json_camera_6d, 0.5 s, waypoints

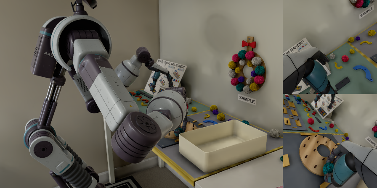R 190 187 1339, 4 96 29, 44 -28 86, 29, tips 22 33 153, 35 84 155, 8 82 154. L 134 -45 1737, 4 95 30, -89 17 -42, 119, tips 21 14 152, 30 -130 154, 6 -130 154. Base. Camera 620, -5 -96 -29
{"right": {"position": [0.190, 0.187, 1.339], "rotation": [-0.899, -0.089, 0.429, 0.436, -0.280, 0.855], "gripper": 0.029, "thumb": [0.022, 0.033, 0.153], "index": [0.035, 0.084, 0.155], "middle": [0.008, 0.082, 0.154]}, "left": {"position": [0.134, -0.045, 1.737], "rotation": [0.450, 0.247, -0.858, -0.892, 0.172, -0.418], "gripper": 0.119, "thumb": [0.021, 0.014, 0.152], "index": [0.030, -0.130, 0.154], "middle": [0.006, -0.130, 0.154]}, "base": [0.000, 0.000, 0.000]}

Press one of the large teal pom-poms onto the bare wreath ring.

{"right": {"position": [0.190, 0.188, 1.339], "rotation": [-0.899, -0.090, 0.429, 0.436, -0.281, 0.855], "gripper": 0.041, "thumb": [0.021, 0.026, 0.154], "index": [0.034, 0.091, 0.156], "middle": [0.008, 0.089, 0.155]}, "left": {"position": [0.134, -0.045, 1.737], "rotation": [0.450, 0.247, -0.858, -0.892, 0.172, -0.418], "gripper": 0.119, "thumb": [0.021, 0.014, 0.152], "index": [0.030, -0.130, 0.154], "middle": [0.006, -0.130, 0.154]}, "base": [0.000, 0.000, 0.000]}
